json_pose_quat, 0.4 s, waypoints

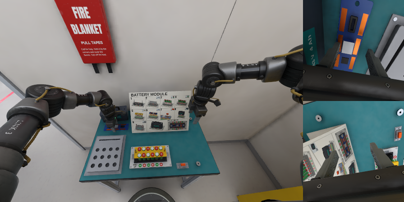R 510 -260 195, 0 0 -100, -100 -2 0, 70. L 571 254 11, 0 0 -100, -100 -2 0, 58. Base. Head -2 45. Camera 132 -3 708, 71 -2 -70, -3 -100 0
{"right": {"position": [0.510, -0.260, 0.195], "rotation": [0.001, 0.712, -0.702, -0.001], "gripper": 0.070}, "left": {"position": [0.571, 0.254, 0.011], "rotation": [0.000, 0.713, -0.702, 0.001], "gripper": 0.058}, "base": [0.000, 0.000, 0.000], "head": [-0.030, 0.781]}

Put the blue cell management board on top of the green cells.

{"left": {"position": [0.571, 0.254, -0.001], "rotation": [-0.001, 0.713, -0.701, 0.001]}, "base": [0.000, 0.000, 0.001]}
